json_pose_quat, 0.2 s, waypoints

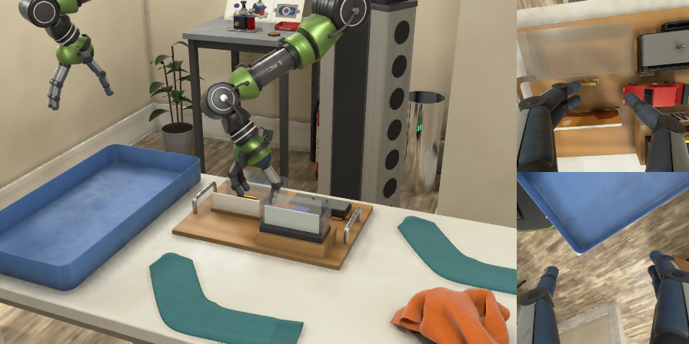R 627 -266 220, 0 0 -100, 100 0 0, 126, tips 0 -75 146, 12 74 147, -12 74 147. L 434 183 57, -19 -10 -98, -28 96 -5, 62, tips 0 40 145, 12 -39 147, -12 -39 147. Base. Camera 1231 1172 705, -57 -70 -42, -77 64 -2
{"right": {"position": [0.627, -0.266, 0.220], "rotation": [0.001, -0.707, -0.707, 0.001], "gripper": 0.126, "thumb": [0.000, -0.075, 0.146], "index": [0.012, 0.074, 0.147], "middle": [-0.012, 0.074, 0.147]}, "left": {"position": [0.434, 0.183, 0.057], "rotation": [0.100, 0.138, -0.985, 0.039], "gripper": 0.062, "thumb": [0.000, 0.040, 0.145], "index": [0.012, -0.039, 0.147], "middle": [-0.012, -0.039, 0.147]}, "base": [0.000, 0.000, 0.000]}

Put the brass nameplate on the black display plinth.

{"right": {"position": [0.626, -0.266, 0.221], "rotation": [0.001, -0.707, -0.707, 0.000]}, "left": {"position": [0.416, 0.173, 0.055], "rotation": [0.100, 0.139, -0.985, 0.033]}}
